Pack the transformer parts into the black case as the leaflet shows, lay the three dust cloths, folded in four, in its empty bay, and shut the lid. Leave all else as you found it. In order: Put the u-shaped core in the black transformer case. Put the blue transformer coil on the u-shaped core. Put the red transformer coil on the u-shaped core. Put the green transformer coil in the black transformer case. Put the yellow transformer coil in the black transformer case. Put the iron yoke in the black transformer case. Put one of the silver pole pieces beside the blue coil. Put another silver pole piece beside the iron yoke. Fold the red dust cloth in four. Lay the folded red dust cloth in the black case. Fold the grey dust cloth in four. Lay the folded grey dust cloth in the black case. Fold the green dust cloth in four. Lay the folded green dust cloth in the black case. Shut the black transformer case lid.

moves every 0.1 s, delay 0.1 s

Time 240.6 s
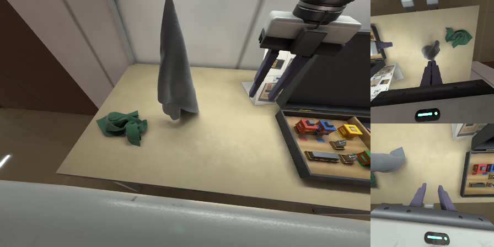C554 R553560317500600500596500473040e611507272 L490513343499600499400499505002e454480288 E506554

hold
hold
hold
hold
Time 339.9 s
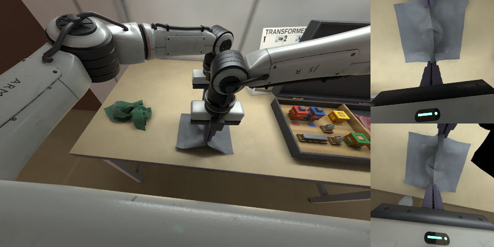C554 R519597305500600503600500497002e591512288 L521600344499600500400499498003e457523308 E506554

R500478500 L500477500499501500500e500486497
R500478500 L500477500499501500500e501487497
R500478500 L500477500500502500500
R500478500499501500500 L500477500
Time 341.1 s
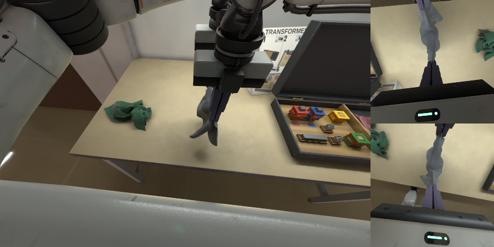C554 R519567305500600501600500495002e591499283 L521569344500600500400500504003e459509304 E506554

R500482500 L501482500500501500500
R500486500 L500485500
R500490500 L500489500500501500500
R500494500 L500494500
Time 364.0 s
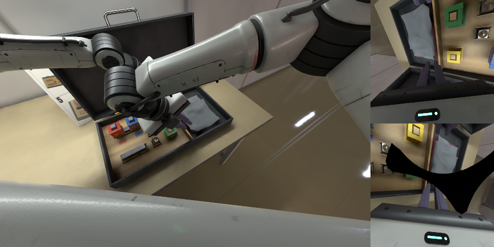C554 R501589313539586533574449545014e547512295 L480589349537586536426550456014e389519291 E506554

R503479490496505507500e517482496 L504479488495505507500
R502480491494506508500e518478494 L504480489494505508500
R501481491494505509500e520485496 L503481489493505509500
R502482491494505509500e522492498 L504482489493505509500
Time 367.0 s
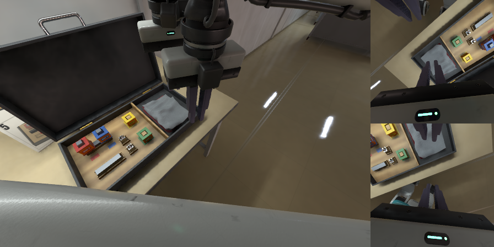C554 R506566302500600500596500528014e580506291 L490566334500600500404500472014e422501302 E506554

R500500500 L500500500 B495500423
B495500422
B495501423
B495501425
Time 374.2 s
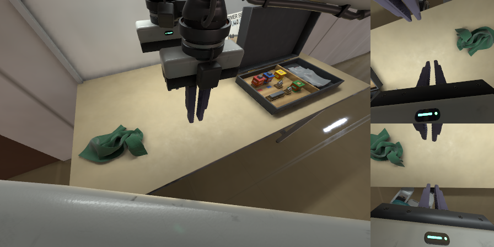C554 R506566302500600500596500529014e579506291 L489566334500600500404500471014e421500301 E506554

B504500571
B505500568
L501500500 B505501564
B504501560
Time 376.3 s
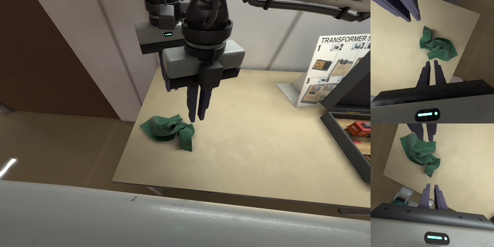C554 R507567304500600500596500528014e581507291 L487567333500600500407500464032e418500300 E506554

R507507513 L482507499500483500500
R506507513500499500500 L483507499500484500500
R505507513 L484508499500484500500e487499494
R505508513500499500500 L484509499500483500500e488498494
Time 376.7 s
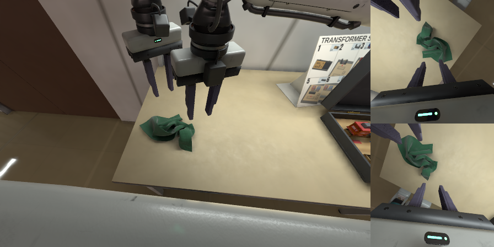C554 R510570309500600500595500530044e582510291 L479570333500600500419500441044e411501298 E506554

R504508513 L485508499500483500500
R503508513500499500500 L485508499500484500500
R503508514 L486509498499484500500
R503508513500499500500 L488509498499484500500
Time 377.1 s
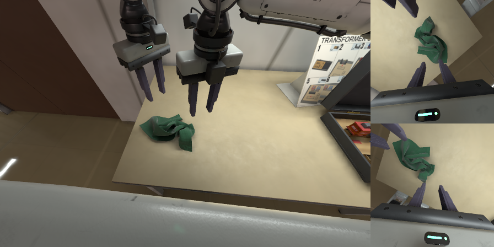C554 R511573315500600499595500531044e583512292 L472574332500600500437501422044e406502296 E506554

R503508513501499500500 L489509498500484501500
R503509513501499500500 L490509498500483501500e493499496
R502509513 L490509498500483500500e494499496
R501509513500499500500 L491510498500484500500e493501496
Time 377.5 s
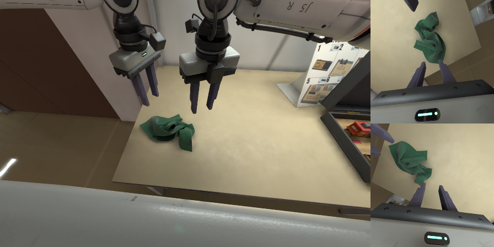C554 R513577321500600500595500532044e582515293 L467578332500600500459500409044e402502294 E506554

R500509513 L492510498500484500500e494502497
R500509513 L492510498500484500500e494502497
R498510512500499500500 L492510498500484500500e494502497
R497510512 L492510498500483500500e494502497
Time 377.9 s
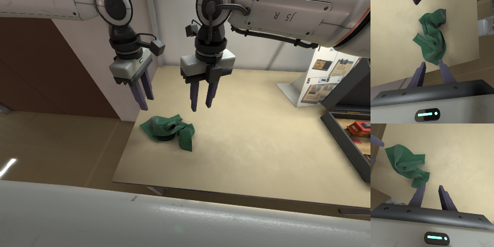C554 R513581327500600499594500533044e580518294 L464582331500600500483500401044e399503293 E506554

R496509513501499500500 L492510498500483500500e494502497
R496509512 L492510498500484500500e495502498
R495509511 L493511497500484500500e495502498
R494509512500499500500 L493512497500484500500
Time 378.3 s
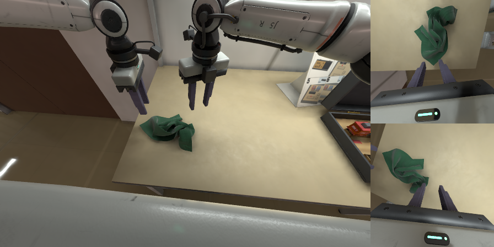C554 R511586332500600500594500535044e576520296 L460587330500600500509500400044e397504292 E506554

R493509512 L494512498500484500500
R493509511 L495511498500484500500
R493509510 L495511497500483500500
R492509510501499500500 L495512497500483500500
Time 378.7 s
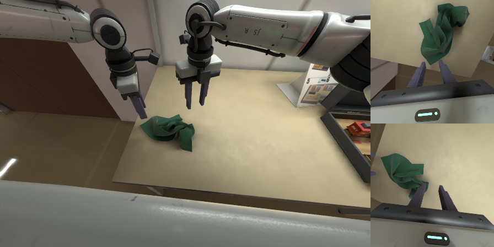C554 R508590337500600499593500536044e571523297 L457592329500600500534500406044e395506291 E506554

R491509510 L495513497500484500500e499501499
R492509510 L496512497499484500500
R492508509500499500500 L498510498500485500500
R493506508 L498510498500487500500
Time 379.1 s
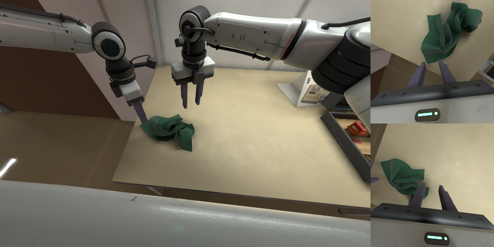C554 R504593342500600500593500537044e564525298 L456597327500600500556500417044e394506291 E506554

R494505506 L499509498500489500500e496510502
R495504505 L499506498500492500500e496512502
R497503503 L500503499500496500500
L500501500
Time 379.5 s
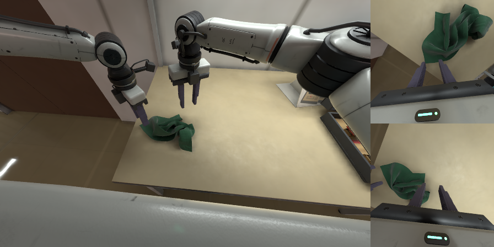C554 R502596344500600500593500537044e561526298 L455601327500600500568500427044e393510292 E506554

hold
hold
L500509500
L500518500
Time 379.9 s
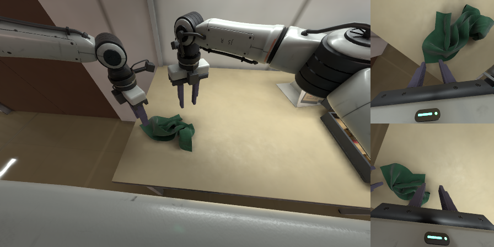C554 R502596344500600500593500537044e561526298 L455603327500600500568500427044e393511292 E506554

L500522500
L500521500
L500521500
L500520499
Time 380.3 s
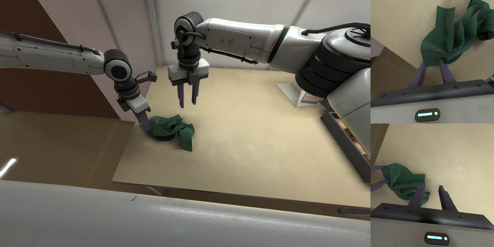C554 R502596344500600500593500537044e561526298 L455612326500600500568500427044e394515294 E506554

L500512500e502502502
hold
hold
L500500500
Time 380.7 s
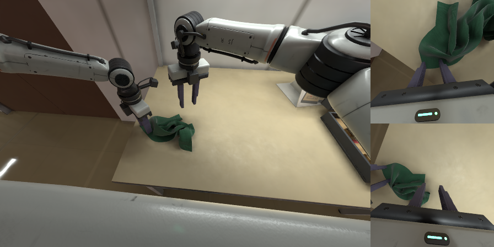C554 R502595344500600500593500537044e561526298 L455615326500600500568500427044e395516295 E506554

hold
L500501500
L500502500
L500504500
R500500500 L500505500
hold
L500504500
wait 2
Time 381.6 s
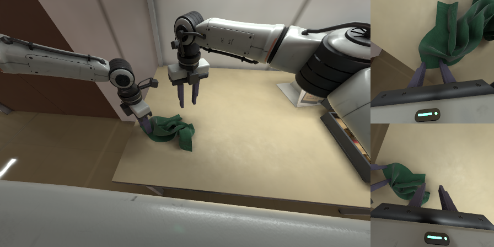C554 R502595344500600500593500537044e561526299 L455615327500600500568500427044e395516295 E506554

L500504500500500500493
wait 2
L499503500500500500493
L499503499500500500493
L499504499500500500493
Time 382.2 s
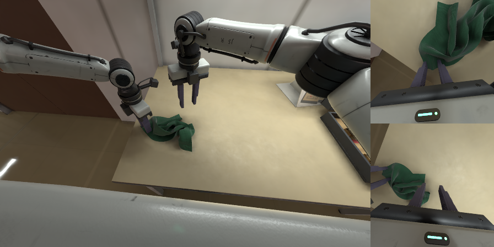C554 R502595344500600500593500537044e561526298 L455615327500600500568500427030e395516295 E506554

L499504499500500500493
L499504500500500500493
L499504500500500500493
L499504500500500500493
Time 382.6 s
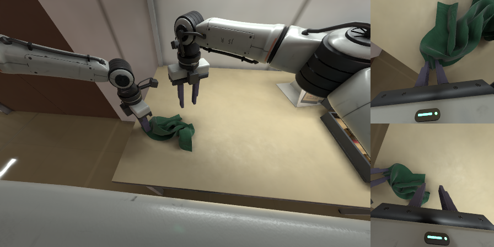C554 R502595344500600500593500537044e561526298 L455615327500600500568500427016e395516295 E506554

L499504499499500500493
L499504499499500500495
L499504499500500501497
hold
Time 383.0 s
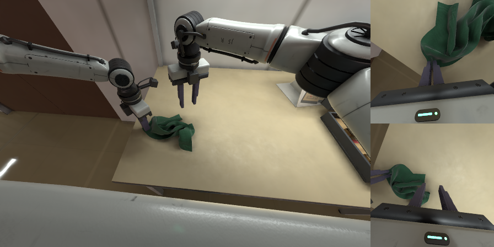C554 R502595344500600500593500537044e561526298 L455615327500600500568500427003e395516295 E506554

L499504499500500500497
hold
hold
L499505499
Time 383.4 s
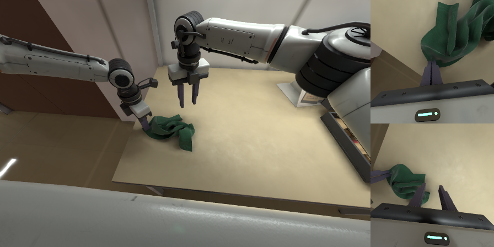C554 R502595344500600500593500537044e561526298 L455615327500600501568500427002e395516295 E506554

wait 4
L499504499
hold
hold
hold
L499499499499501500500
L498492498499502500500
L498483498500503500500
L499477496500504500500
L499477494499505501500
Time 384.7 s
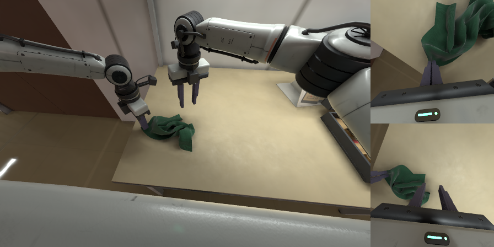C554 R502595344500600500593500537044e561526298 L455610326500600500565500424002e393514293 E506554

L499478493499506501500
L501480491500508500500e496489493
L502482487500509500500
L504484484499509500500
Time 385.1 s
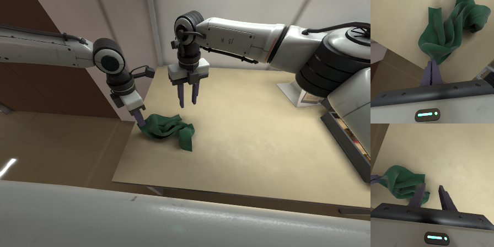C554 R502595344500600500593500537044e561526298 L455601322500600500557500418002e391509289 E506554

L505486483499508500500
L505490485500506500500
L504493489500504500500
hold
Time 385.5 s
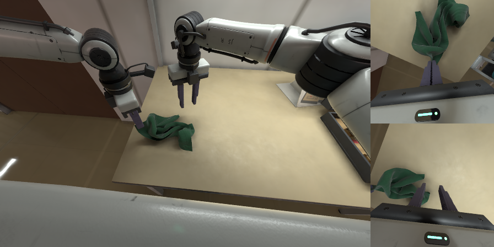C554 R502596344500600500593500537044e561526298 L457595315500600500548500412002e390507288 E506554

L501500499
hold
L500500500500501500500
hold
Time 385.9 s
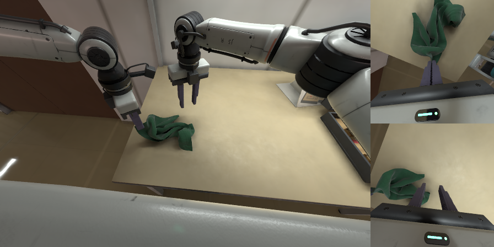C554 R502596344500600500593500537044e561526298 L457595315500600499547500412002e390507288 E506554

hold
R500500500500503500500 L498500503
R499501500500507500500 L496499505500501500500
R498501501500511500500 L493499508500503500500
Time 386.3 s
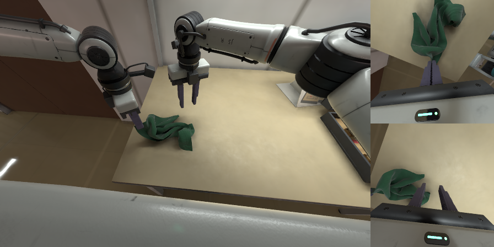C554 R502596344500600500595500532044e561526298 L456595316500600499546499411002e389508288 E506554

R497501500500513500500 L492498510500503500500
R497501500500514500500 L492498510500503500500
R497501500500515500500 L492498511501503500500
R497501500500515500500 L492499511501503500500
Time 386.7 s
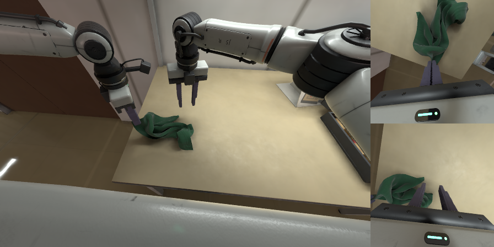C554 R500596344500600500599500511044e560526298 L453594320500600500542500409002e388509287 E506554

R497501500500514500500 L492499511500503500500
R497501501500514500500 L493499512500503500500e500498499
R497501501500515500500 L493498512501503500500
R497501500500515500500 L493498512501503501500
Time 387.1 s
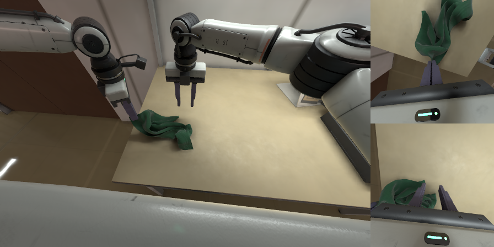C554 R499596345500600500599500489044e558526298 L449593325500600500538500407002e387509286 E506554

R497501500501514500500 L493499512500503500500
R497502500501514500500 L494500512500504500500
R496502500500514500500 L494501512500504500500
R496502500500514501500 L494500512501503500500
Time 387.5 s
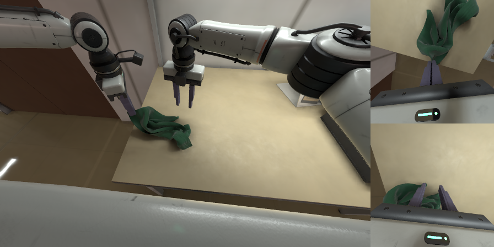C554 R497597345500600500594500467044e557526298 L446593331500600500533500406002e388510287 E506554

R496502500500514501500 L494500512501503500500
R496501500500514500500 L494500512500504500500
R495501499500514500500 L495500513500504500500
R495502499500515500500 L495500513500503500500
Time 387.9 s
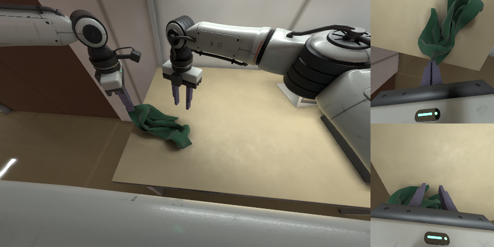C554 R496598344500600500585500447044e555527298 L444593336500600500528500404002e388511288 E506554

R496502499500515500500 L496500513500503501500
R496502500500514500500 L496500513501504500500
R495502500500514500500 L496500513501504500500
R495502499500513500500 L495500512500503500500
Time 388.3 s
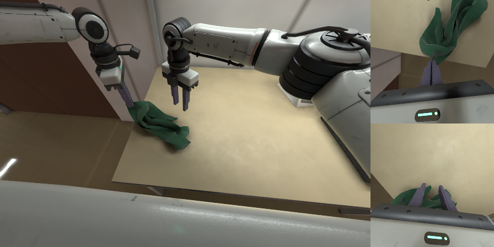C554 R494599344500600500571500429044e553527298 L442593342500600500523500403002e390512289 E506554

R496501499500511500500 L496500510500503500500
R497501499500509500500 L498500508e504497503
R497501499500507500500 L499500506500502500500
R499501500500504500500 L499500504
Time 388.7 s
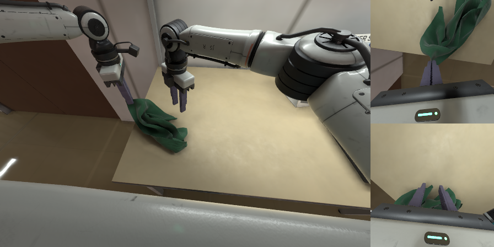C554 R492600344500600500560500420044e552527298 L441593346500600500519500402002e391512291 E506554

hold
hold
hold
hold
hold
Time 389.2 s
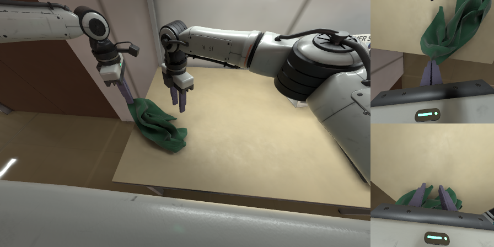C554 R492600344500600500559500419044e552528298 L441594346500600500519500402002e391512291 E506554

R498500499500502500494 L500500500500500499500
R497501499500504500500 L500500500500500498500
R495502498500507500500 L500500500500501496500
R494504497500509500500 L500500500500501494500
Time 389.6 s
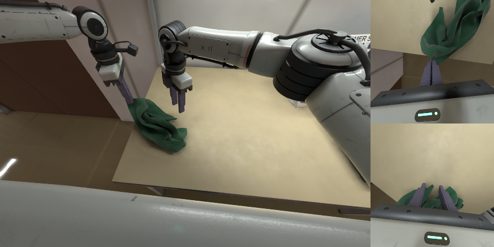C554 R491600343500600500554500416038e551528298 L441593346504600500519499402002e390513290 E506554

R494505497500509500500 L500500500500501494500
R494506497500509500500 L500500500500501495500
R493508497500509500500 L501500500500501495500
R492509497500509500500 L500500500500501494500
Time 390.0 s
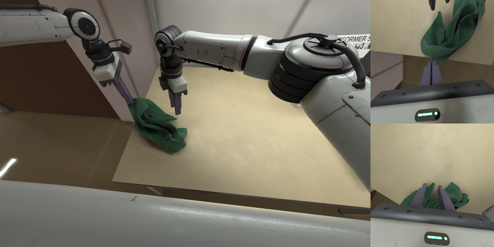C554 R488603342500600500541500409038e548529298 L441594346512599500517498402002e387515288 E506554

R492509497500509500500 L499500500500502494500
R493509497500509500500 L500500500499501494500
R492512497500509500500 L500500500499501494500
R492515497500509501500 L500500500500501495500
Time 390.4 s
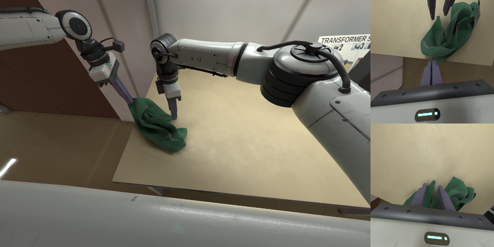C554 R484607340500600500528500404038e545532297 L441593346521598499515495401002e384517286 E506554

R492516497500509501500 L500500500500501495500
R493515497500508500500 L501500500500501495500
R494513498500506500500 L500500500500501496500
R496510499501504500500 L499500500500501497500
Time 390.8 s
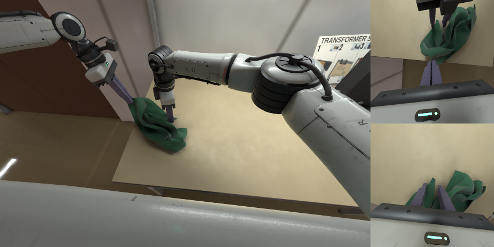C554 R481614339500600500516500401038e542535297 L441594346528596499514495401002e382519284 E506554

hold
R499502500
hold
hold
